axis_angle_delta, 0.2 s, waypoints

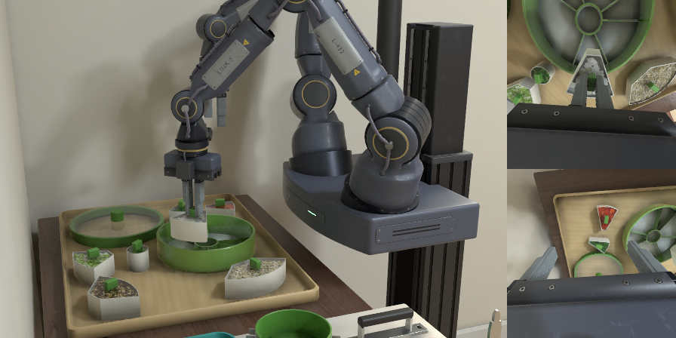R 300 -281 277, 0 0 -100, 0 100 0, 110. L 433 18 146, 0 0 -100, -76 64 0, 12. Base. Camera 728 1247 595, -32 -91 -28, -94 33 -1

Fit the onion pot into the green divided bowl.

right position: 0.0 0.0 0.0
left position: -0.6 -1.3 0.0; rotation: 0.02 0.00 1.00 6.4; gripper: 0.9
base: 0.0 0.0 0.0
